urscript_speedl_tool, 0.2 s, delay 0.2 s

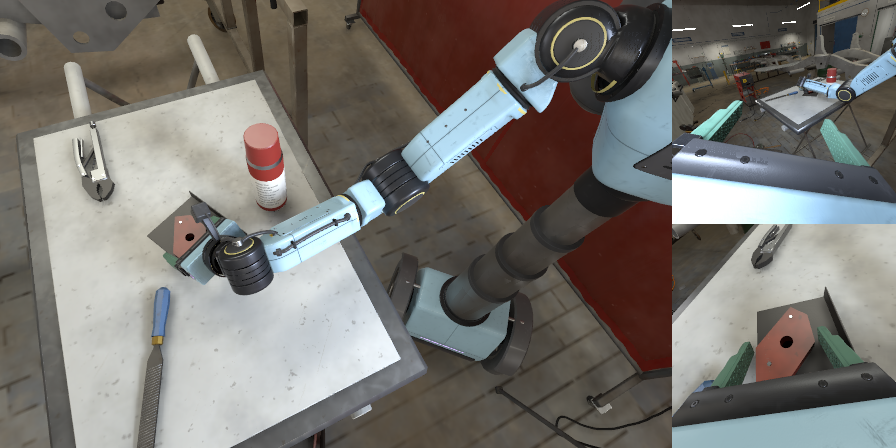R -242 660 311, -66 58 47, 58 0 81, 90. L 529 378 1, -99 7 15, 17 37 92, 110. Camera 1714, 5 88 47, 100 -6 0

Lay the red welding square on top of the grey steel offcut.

speedl(in_tool([0.068, -0.004, -0.067, 0.00, 0.00, 0.00]), a=5) # right
rq_move(47) # right
speedl(in_tool([0.000, 0.000, 0.000, 0.00, 0.00, 0.00]), a=5) # left
rq_move(0) # left
